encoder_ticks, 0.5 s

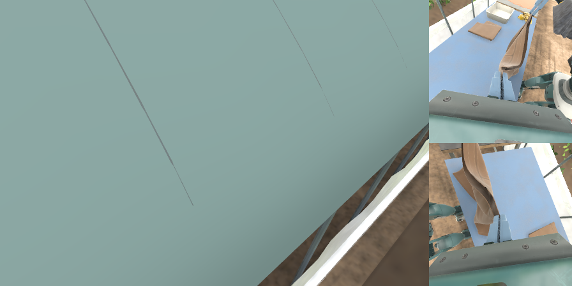R joints 104 54 -70 130 101 -78 -5, 372 -102 397, 34 44 -83, 94 -16 31, 2. L joints 91 84 -74 117 135 -64 -47, 393 222 381, 19 -79 -58, -97 -22 -1, 3. Torso joints 441. Base. Camera 1344 -1074 1065, -57 49 -66, 64 77 2
3230,2666,1249,3522,3197,1160,1991,2,3082,2999,1203,3381,3587,1322,1513,3,441,0,0,2048

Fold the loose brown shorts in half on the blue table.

3186,2664,1185,3495,3072,1167,1941,0,3104,2963,1098,3367,3513,1429,1540,0,443,0,0,2048
